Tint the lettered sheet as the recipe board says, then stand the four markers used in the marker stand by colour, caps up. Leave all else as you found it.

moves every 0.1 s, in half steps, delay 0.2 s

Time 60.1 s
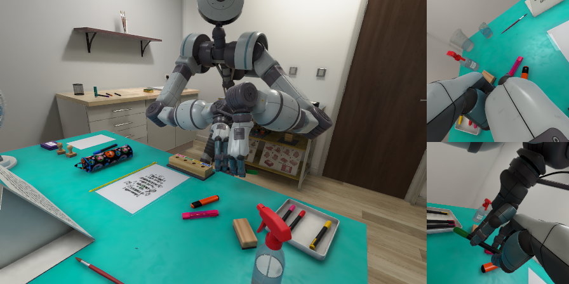C520 R513584424499592461486461409010t522541653i534572654m509571654e428568542 L528585422522592531513466593007t521457653i534429654m509429654e616555484

R503500500
Ri500501500m500501500
Rt500500499i500502500m500502500
Rt500496500i500506500m500506500
Rt500491500i500511500m500511500
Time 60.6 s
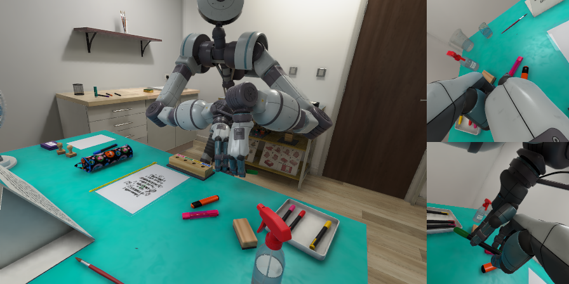C520 R513584424499592461486461409013t522540653i534574654m509573655e429568542 L528585422522592531513465593007t521457653i534429654m509429654e616555484

Rt500492500i500511500m500509500
Rt500496500i500509500m500505500
Ri499506500
Rt500501500i499503500
hold
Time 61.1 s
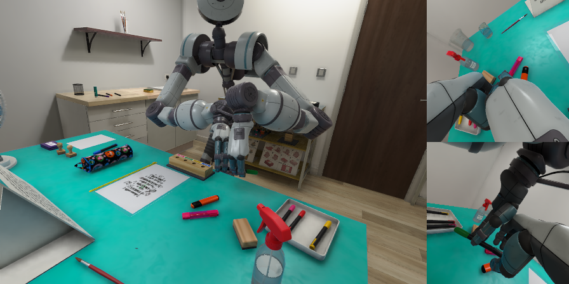C520 R513584424499592460486461409033t522532653i534587654m509584655e428568542 L528585422522592531513465593007t521457653i534429654m509429654e616555484

Ri500499501
Ri500498501
Ri501497501
R496498499i501497500
R483498502
R466500504i500498499
R448502508 Lt502485495i498509497m499505498
